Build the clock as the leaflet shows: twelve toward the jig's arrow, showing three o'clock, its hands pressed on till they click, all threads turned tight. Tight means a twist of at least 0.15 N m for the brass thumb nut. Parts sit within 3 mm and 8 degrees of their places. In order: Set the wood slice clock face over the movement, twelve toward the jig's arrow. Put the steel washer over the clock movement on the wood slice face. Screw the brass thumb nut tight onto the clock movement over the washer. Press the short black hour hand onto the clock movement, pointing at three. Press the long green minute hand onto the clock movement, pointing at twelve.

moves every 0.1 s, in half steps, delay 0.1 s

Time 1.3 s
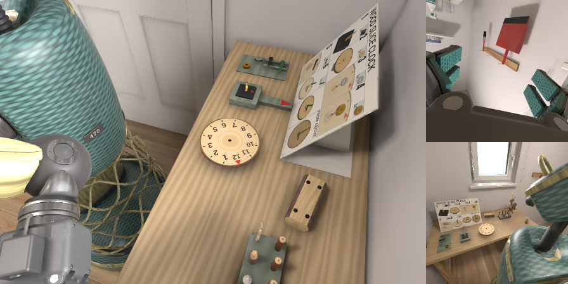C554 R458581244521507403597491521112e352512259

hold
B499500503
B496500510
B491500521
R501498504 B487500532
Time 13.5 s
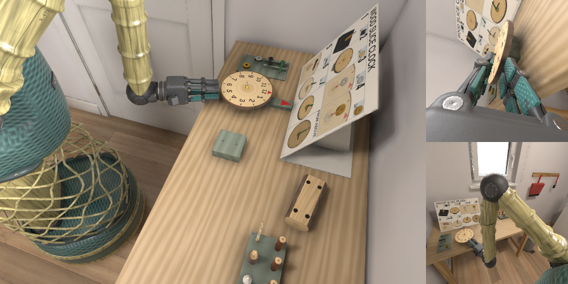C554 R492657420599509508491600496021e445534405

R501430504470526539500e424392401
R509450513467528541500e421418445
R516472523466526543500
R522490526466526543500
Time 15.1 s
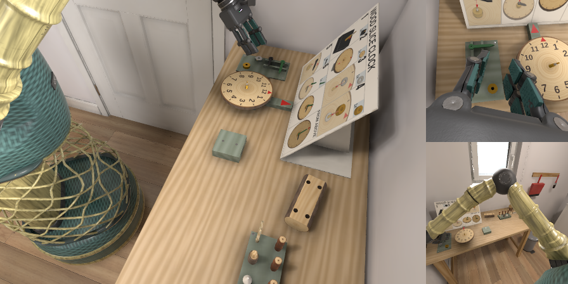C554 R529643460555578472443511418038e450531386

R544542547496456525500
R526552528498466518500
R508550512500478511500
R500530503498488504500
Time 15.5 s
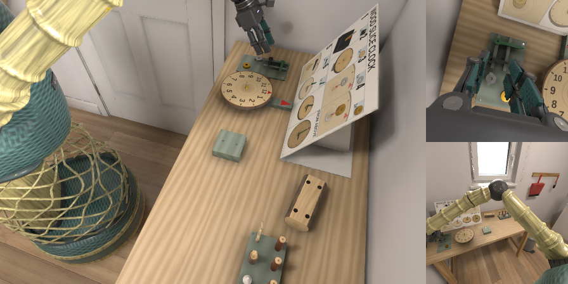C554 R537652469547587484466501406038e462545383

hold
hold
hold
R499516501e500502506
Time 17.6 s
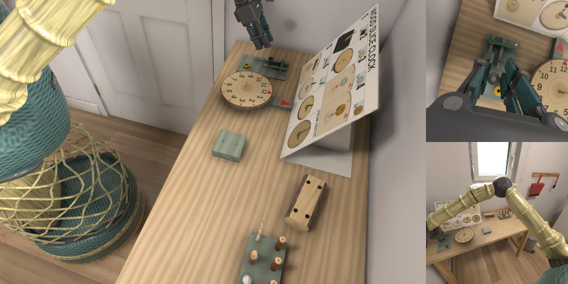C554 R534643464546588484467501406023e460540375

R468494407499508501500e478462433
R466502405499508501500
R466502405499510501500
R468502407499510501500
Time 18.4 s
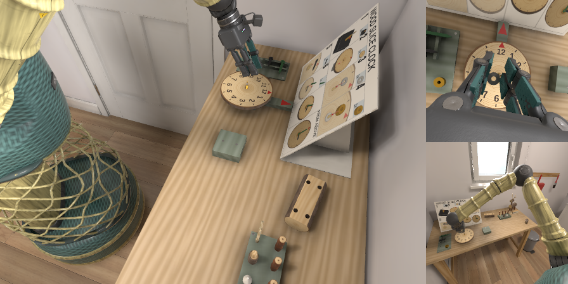C554 R521640426544588480457501410023e451527346

hold
R500500500500502500500
hold
hold
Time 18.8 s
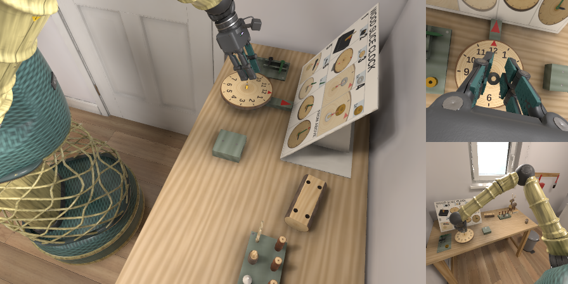C554 R520641423543588479455500411023e450526344

R506514500
R511528498
R510532499
R503526500
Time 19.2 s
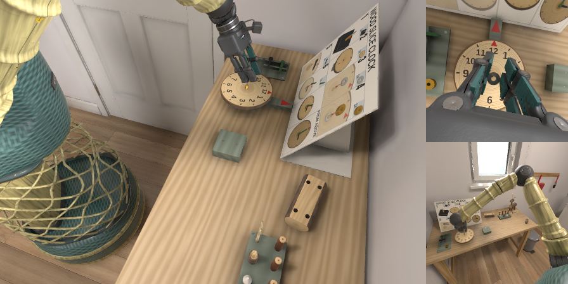C554 R522644422543588478455500411023e452528344

R499522501
R499524501
R500524500
R500520500500500500511
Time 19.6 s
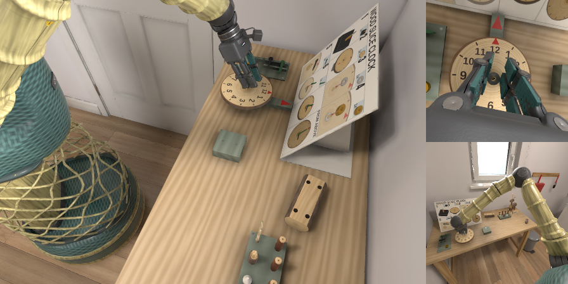C554 R522649422543588479455500411023e454530346

R500510500
hold
R500502500
hold
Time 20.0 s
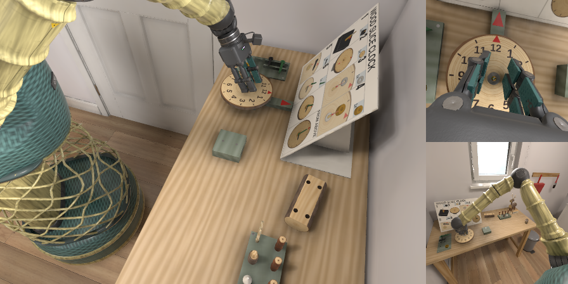C554 R522652422543588479455500411034e455531347

hold
R500476500500494503500
R500454506503488509500
R500454535507476516500
R499474569508464526500
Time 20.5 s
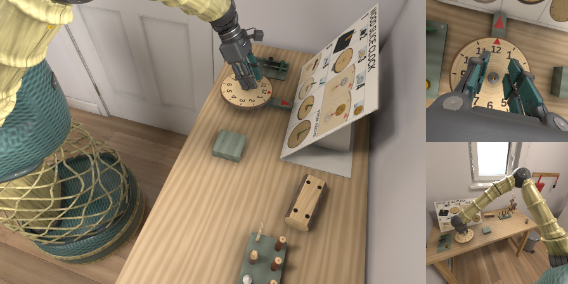C554 R522647423542589481459500409034e454530343

R502500593507458531500
R502514605506458533500e551564529
R501520606505456531500e554570546
R499522605503456533500e555576556
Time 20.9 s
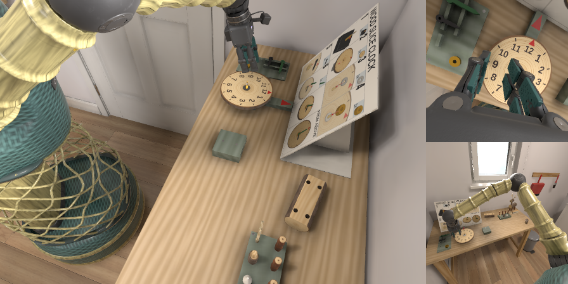C554 R522645441525597495486498401034e462540344

R501538589500460530500
R500552571501466524500
R499554542501478516500
R498544518500488508500
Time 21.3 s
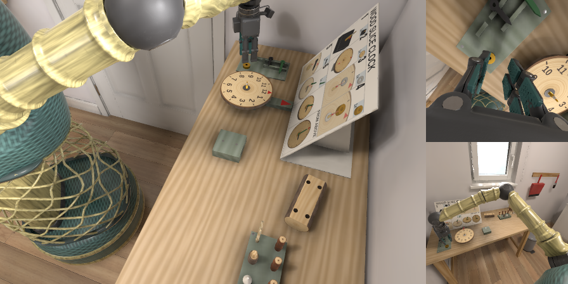C554 R522652460504600500516499401034e472556356

R498526504
hold
hold
hold
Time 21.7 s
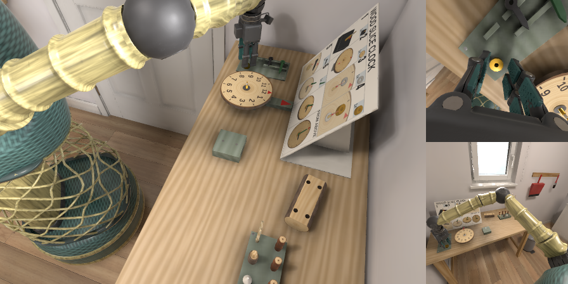C554 R522659462500600500522500402034e475562359

R500514500501504501500
R500526503501506501500
R501528501500504500500
R499518501
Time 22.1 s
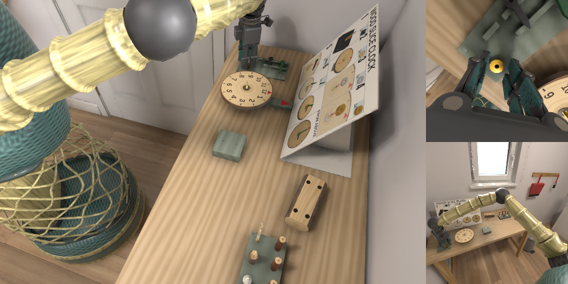C554 R522661462500600500519501402034e475563359

R499508501
hold
R500500500500502500500
R500500500500502500466
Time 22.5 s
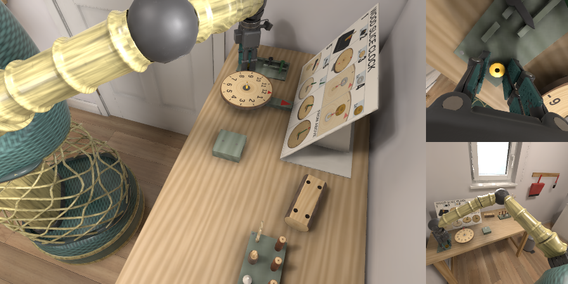C554 R522664462500600500519500402034e476565359

hold
hold
hold
R500496500
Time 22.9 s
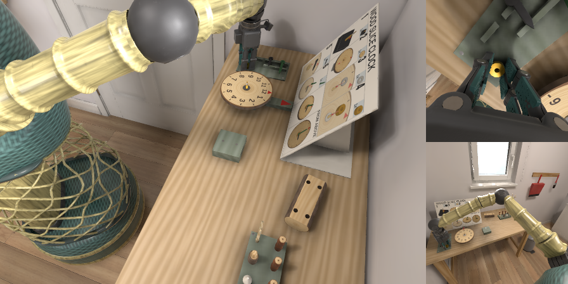C554 R522664462500600500518500402023e476564359

R500476500500498500500
R499452499500496500500e488474492
R496428487500492500500e484464480
R497420470500486500500e484464463
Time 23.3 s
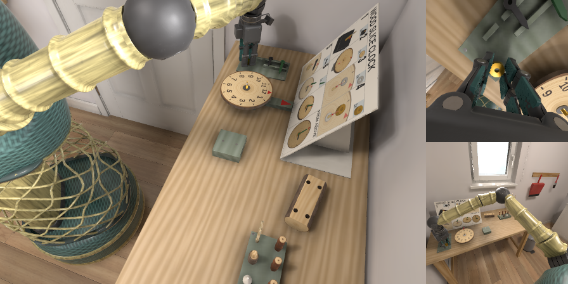C554 R522659462500600501519501402023e475562358

R498434442500480500500
R496460419499474501500
R493482408499470501500
R492496404499470501500
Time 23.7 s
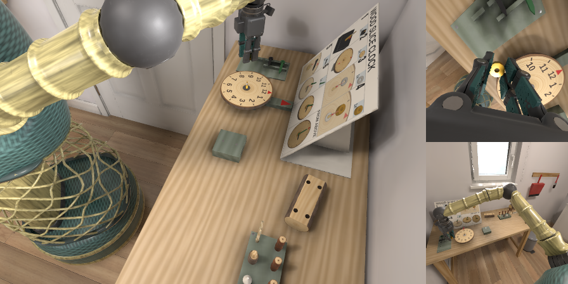C554 R521645448500600500536500407023e472556345

R492502404500472500500
R493502411500474500500e483504417
R495502431499480501500
R496500455499486501500
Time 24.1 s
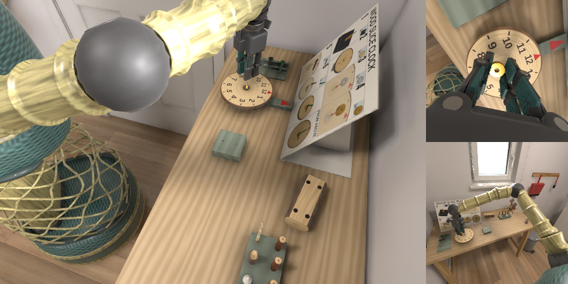C554 R520645428501600501554501416023e469557325

R498500477
hold
R500500500
hold
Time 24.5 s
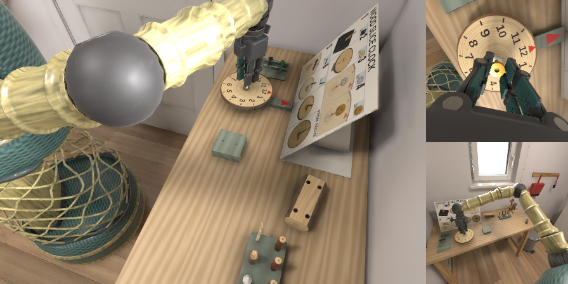C554 R520645424500600500558500418023e467558319

hold
R499504501
R499508501
R500510500
R500510500
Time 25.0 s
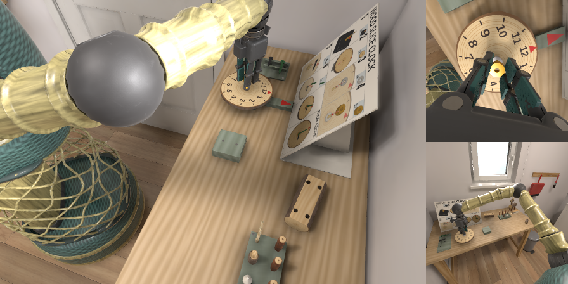C554 R520647424500600500558500418023e467558319

R500510500
R499510501
R499510501
R500510500
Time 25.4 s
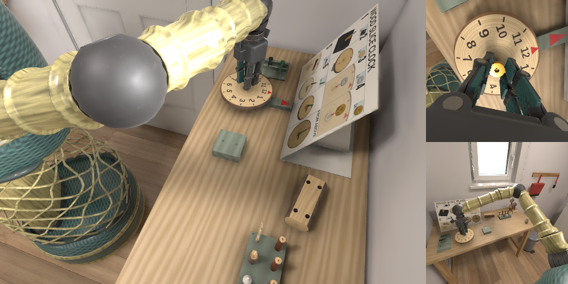C554 R520649424500600500558500418023e468559319

R500510500
R499510501
R499510501
R500510500
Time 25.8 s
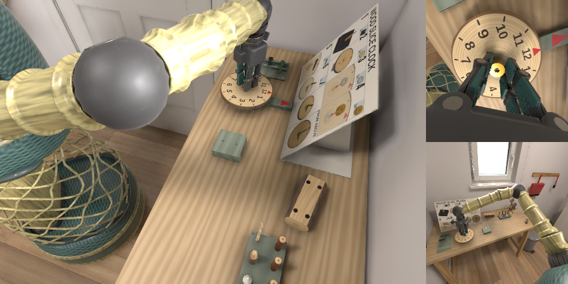C554 R520651424500600500558500418023e469560320

R499510499
R497508500
R500500500
hold
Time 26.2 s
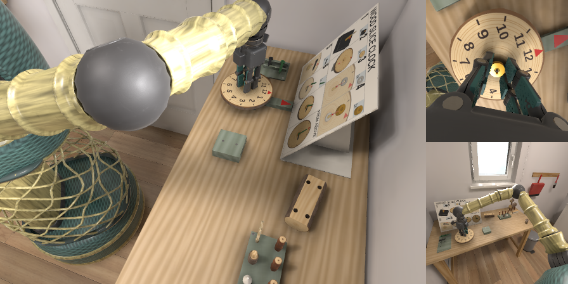C554 R520653424500600500558500418023e469560320

hold
hold
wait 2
R499500501500542500500
R499500501500586500500
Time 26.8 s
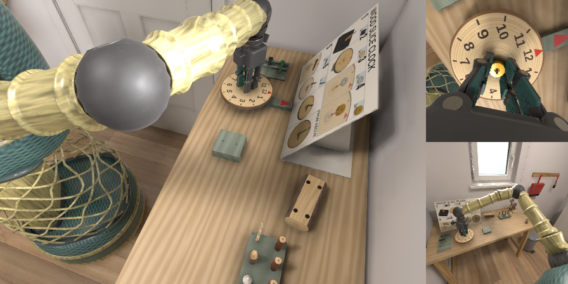C554 R520653424500600500558500418023e469560320

R499500501500606500500
R500500500500608500500e485462519
R500500500500608500500
R500498500500610500500
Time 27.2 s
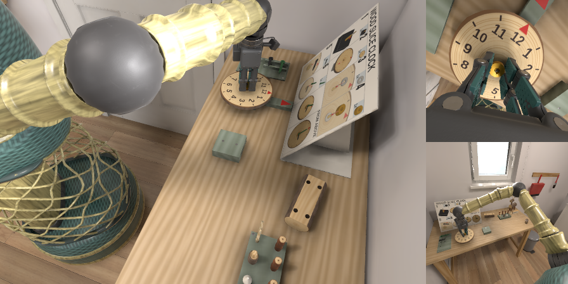C554 R520653424500600500490500400023e467554323

R500498500501610499500e481456529
R500498500499610499500
R500498500499610499500
R500498500499610499500e477454540
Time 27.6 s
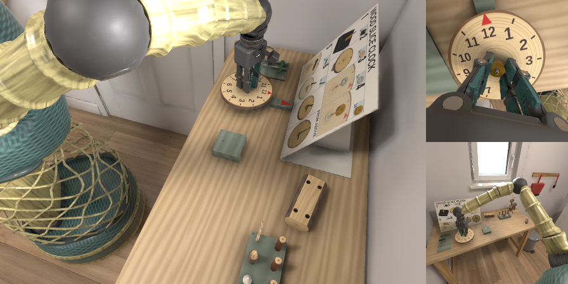C554 R520653424500600500421500439023e463545330

R500498500501608499500
R500498500499610499500e473452550
R500498500499610499500
R500498500499610499500e468454560
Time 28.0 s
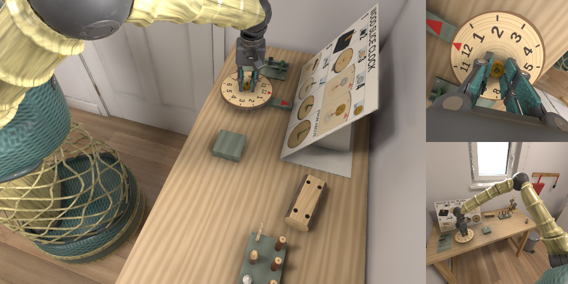C554 R520653424500600501401500517023e458536338

R500498500499610499500
R500498500499610499500e465458568
R499498501499610499500
R499496501500610500500e465464574
